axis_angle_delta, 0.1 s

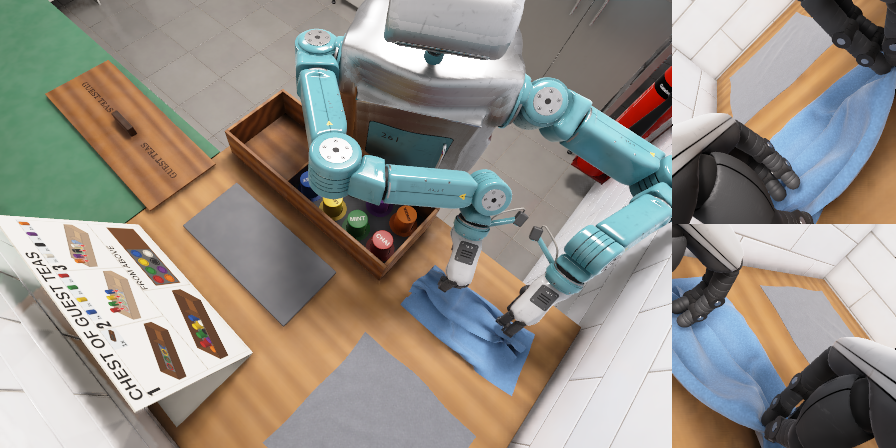R 471 154 68, 0 0 -100, 100 -9 0, 0, tips 14 43 123, 21 50 125, 2 49 124. L 507 290 46, 1 0 -100, -90 43 -1, 21, tips 15 -29 125, 22 -65 126, 4 -65 125. Base. Camera 775 -49 844, -43 -8 -90, -25 97 3

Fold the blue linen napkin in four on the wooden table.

right position: 0.0 0.0 -0.1; rotation: 0.00 0.00 1.00 1.0; thumb: 0.6 3.3 -1.9; index: -0.3 -2.4 -1.3; middle: 0.3 -1.0 -0.5
left position: -0.2 -0.3 -0.4; gripper: 2.1; thumb: 0.0 0.0 0.0; index: 0.0 0.0 0.0; middle: 0.0 0.0 0.0
base: 0.0 0.0 0.0
